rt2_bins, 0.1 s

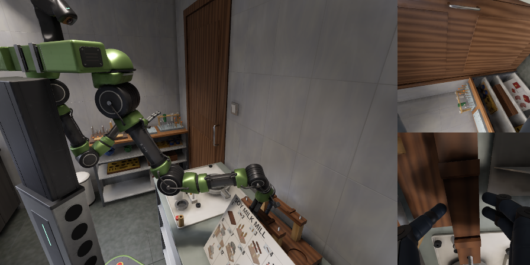R 334 -734 149, -2 2 -100, -80 60 3, 50, tips 0 -34 145, 12 34 147, -12 34 147. L 599 58 371, 90 -28 -33, -30 14 -94, 126, tips 0 103 127, 12 -102 129, -12 -102 129. Base. Camera -381 -786 805, 83 43 -36, 46 -89 -1

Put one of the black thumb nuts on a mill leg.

0 128 128 132 128 128 128 150 128 128 128 128 128 128 128 128 128 128 128 128 128 128 128 0 128 128 128 128 128 128 128 128 128 128 128 128
